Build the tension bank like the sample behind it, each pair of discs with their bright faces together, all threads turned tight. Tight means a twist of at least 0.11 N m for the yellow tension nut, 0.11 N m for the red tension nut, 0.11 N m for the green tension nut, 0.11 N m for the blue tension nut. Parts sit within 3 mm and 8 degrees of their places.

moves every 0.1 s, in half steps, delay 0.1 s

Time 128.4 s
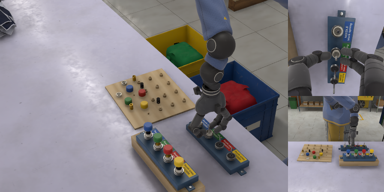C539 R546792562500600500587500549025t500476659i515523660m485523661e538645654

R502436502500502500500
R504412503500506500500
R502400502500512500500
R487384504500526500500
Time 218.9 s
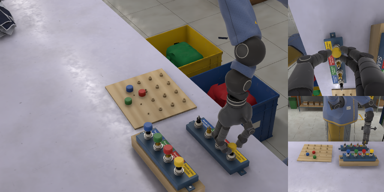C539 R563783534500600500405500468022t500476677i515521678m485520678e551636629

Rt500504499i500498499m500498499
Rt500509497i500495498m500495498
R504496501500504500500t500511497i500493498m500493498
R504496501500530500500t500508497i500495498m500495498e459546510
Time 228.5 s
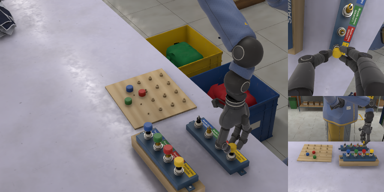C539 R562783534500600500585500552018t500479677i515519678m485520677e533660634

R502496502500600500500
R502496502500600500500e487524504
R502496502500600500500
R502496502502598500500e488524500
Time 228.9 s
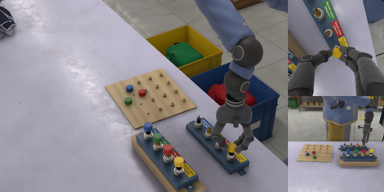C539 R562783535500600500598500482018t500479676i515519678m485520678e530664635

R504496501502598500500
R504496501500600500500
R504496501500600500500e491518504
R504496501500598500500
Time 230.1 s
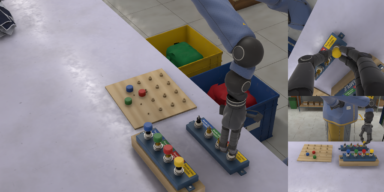C539 R563783535500600500447500415021t500477677i515520679m485521678e530664635

Rt500497499i500504500m500504500
Rt500496499i500506500m500505500
R504496503500500502500m500503501
Rt500498500m500502500
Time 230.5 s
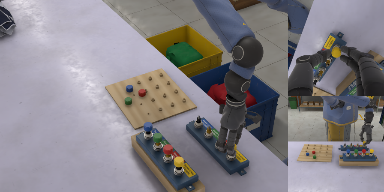C539 R562783535500600500446500416030t500473676i515525679m485525678e530665635

R504496501
R502498500500490500500
R502498500500460500500m500501500
R502496502500430500500
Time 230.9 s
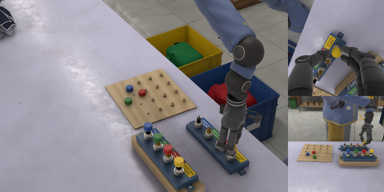C539 R562783535500600500457500410031t500472676i515526679m485526678e530664635

R502496502500412500500
R502496500500404500500
R502496500500402500500e504490499
R502496500498400500500
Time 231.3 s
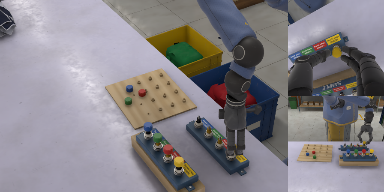C539 R562783535500600500522500402032t500472676i515526679m485526678e533660635

R500498500498400500500
R500496500500402502500
R502496500500402502500
R502496498500400500500
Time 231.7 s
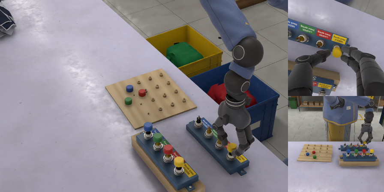C539 R562783535500600500581500441032t500472676i515526679m485526678e535655634

R502496498498400500500
R502498500498402500500
R502498500500402500500
R504496499500400502500
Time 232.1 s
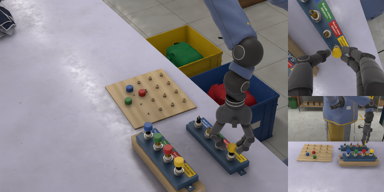C539 R562783534500600500598499519032t500472676i515526679m485526678e539650633

R504496499498400502500
R504496499498400500500
R504496501500398500500e514484491
R504496501500396502500
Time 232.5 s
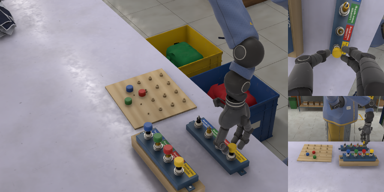C539 R562783534500600500568500574032t500472676i515526679m485526678e543644631

R504498499498396500500
R506496499498396500500
R506496501498396500500
R505496503500396502500e520480490
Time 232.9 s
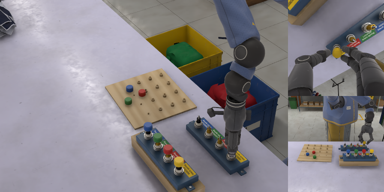C539 R562783534501600500498500600032t500472676i515526679m485526678e548639629

R504496503500396502500
R504496501500396500500
R504496501498398500500
R504496503498398500500
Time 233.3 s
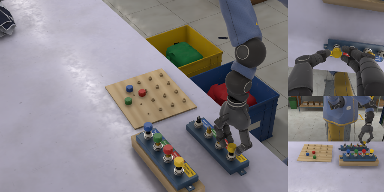C539 R563783534500600500424500565032t500472676i515526679m485526678e553633627

R503496505500400500500e512490492
R504496503500400500500e501500496
R502498502498400500500e494506499
R502498502498406500500t500505500i500494499m500496500e491508502
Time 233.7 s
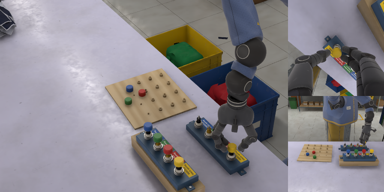C539 R563783534500600500400500507032t500472676i515526679m485526678e555631627

R504496503500428502500e474524507
R504496503500452502500i500494499e463536511
R502498502500476500500t500505500i500495500m500496500
Rt500499500i500495500m500496500
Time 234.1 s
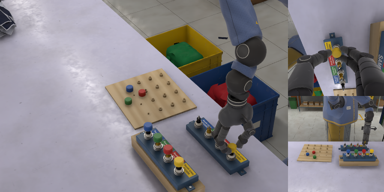C539 R563783535500600500405500469023t500476677i515521678m485522678e551635629

Ri500501500m500496500
Rt500502499i500499499m500501500
R504498501500508500500t500507498i500496499m500498499e483520503
R504498501500536500500t500511497i500493498m500495498e450556515
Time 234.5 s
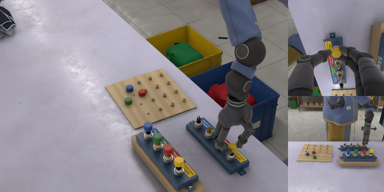C539 R563783534500600500405500470022t500477676i515520678m485521678e550636629

R502498500500566500500t500509497i500493498m500493498e444566515
R500496500500588500500i500492498m500492498
R502496498502596500500t500510497i500492498m500493498e477530502
R504496499502598500500t500512496m500493498
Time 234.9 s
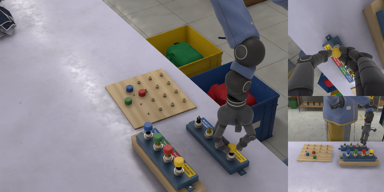C539 R563783534500600500404500527019t500478676i515518678m485519678e542646632

R502496498500598500500i500492497
R502496500500600502500m500492497e481528502
R500496500500600500500
R500498500500598500500
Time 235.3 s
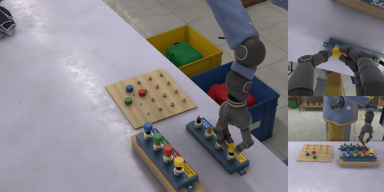C539 R563783534500600500446500584018t500478676i515518678m485519678e538651633

R500496500502598500500e484526499
R500496500502600500500
R500496500500600500500
R500496500500598500500e485524503
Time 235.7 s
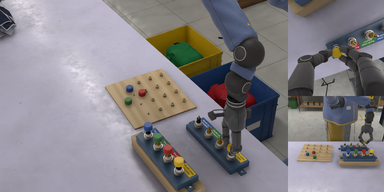C539 R562783534500600500514500599018t500478676i515519678m485520678e535655633

R500496500500598500500
R500496500502600500500e485526501
R502496502502600500500
R502496502500598500500
